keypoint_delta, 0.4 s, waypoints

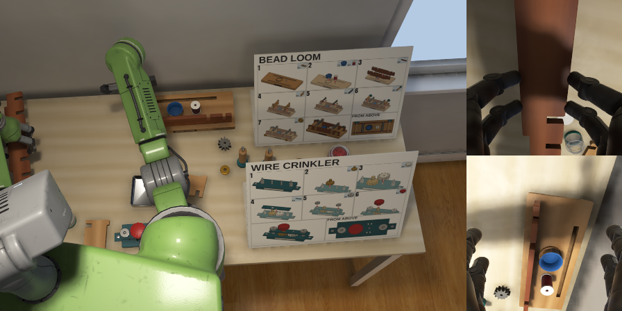R -252 1344 690, 1 100 1, -22 -1 97, 126, tips 19 -74 146, 18 74 147, -18 74 147, -18 -74 147. L -590 1350 565, 0 100 0, 97 0 23, 47, tips 18 31 146, 18 -32 146, -18 -32 146, -18 31 146. Base. Camera 1469, 0 93 37, 100 0 0

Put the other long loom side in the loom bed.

R592508529478498493516501499t500500500i500500500m500500500r500500500 L499500501487500495516500502t500484496i500523494m500522495r500479495 B500500500
